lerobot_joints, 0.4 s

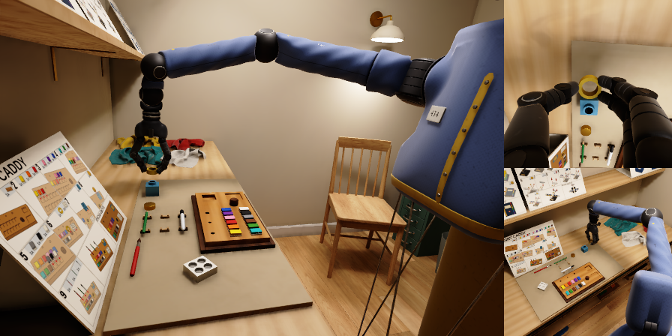R joints 104 36 -123 67 -71 19 -66, 952 -423 892, 2 0 -100, -99 -14 -2, 31, tips 0 -27 176, 15 25 177, -15 28 178. Torso joints 659. Base. Camera 740 645 1237, -15 -94 -30, -99 13 8
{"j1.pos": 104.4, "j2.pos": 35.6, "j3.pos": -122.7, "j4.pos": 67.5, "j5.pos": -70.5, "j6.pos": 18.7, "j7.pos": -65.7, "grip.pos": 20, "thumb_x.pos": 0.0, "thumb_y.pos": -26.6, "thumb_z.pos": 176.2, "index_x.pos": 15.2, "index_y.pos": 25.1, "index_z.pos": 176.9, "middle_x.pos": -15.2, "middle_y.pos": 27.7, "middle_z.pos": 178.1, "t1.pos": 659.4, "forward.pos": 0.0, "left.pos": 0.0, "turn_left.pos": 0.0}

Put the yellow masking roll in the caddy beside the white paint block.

{"j1.pos": 108.1, "j2.pos": 40.6, "j3.pos": -120.2, "j4.pos": 86.3, "j5.pos": -72.7, "j6.pos": 14.3, "j7.pos": -53.5, "grip.pos": 10, "thumb_x.pos": 0.0, "thumb_y.pos": -18.3, "thumb_z.pos": 173.6, "index_x.pos": 15.2, "index_y.pos": 20.7, "index_z.pos": 175.7, "middle_x.pos": -15.2, "middle_y.pos": 18.7, "middle_z.pos": 175.4, "t1.pos": 658.4, "forward.pos": -0.1, "left.pos": 0.0, "turn_left.pos": 0.0}
